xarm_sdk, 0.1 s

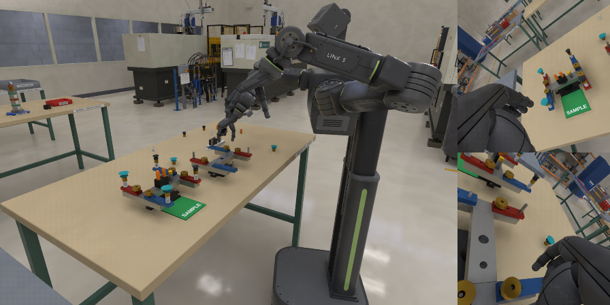R 481 2 114, 0 0 -100, 88 48 0, 33, tips 13 8 104, 13 71 105, 5 36 62, -9 34 56, -18 32 50. L 317 473 349, 0 0 -100, -100 0 0, 81, tips 13 10 103, 18 -89 104, 3 -89 105, -11 -90 102, -24 -88 86. Base. Camera 220 1203 521, 19 -91 -36, -98 -20 0
right.set_servo_cartesian([481.2, 2.2, 113.7, -180.0, 0.1, 118.5])
right.set_gripper_position(348)
right.move_thumb(12.5, 8.2, 104.5)
right.move_index(12.5, 71.1, 105.4)
right.move_middle(5.5, 36.4, 62.4)
right.move_ring(-8.6, 33.9, 55.5)
right.move_little(-17.7, 32.4, 49.7)
left.set_servo_cartesian([317.1, 472.7, 349.2, 179.9, -0.2, -90.0])
left.set_gripper_position(850)
left.move_thumb(12.6, 10.3, 103.3)
left.move_index(17.8, -89.0, 104.3)
left.move_middle(3.3, -89.5, 105.3)
left.move_ring(-10.6, -90.1, 102.1)
left.move_little(-23.7, -87.8, 85.8)
base.move(0.0, 0.0, 0.0)

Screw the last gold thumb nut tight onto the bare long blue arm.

right.set_servo_cartesian([494.7, -32.7, 102.7, -179.9, 0.1, 139.3])
right.set_gripper_position(369)
right.move_thumb(12.6, 6.9, 104.4)
right.move_index(12.5, 72.1, 105.3)
right.move_middle(5.5, 36.4, 62.5)
right.move_ring(-8.6, 33.4, 54.9)
right.move_little(-18.2, 32.5, 48.8)
left.set_servo_cartesian([317.2, 471.8, 349.7, 179.9, -0.1, -90.0])
base.move(-0.1, 0.0, 0.0)
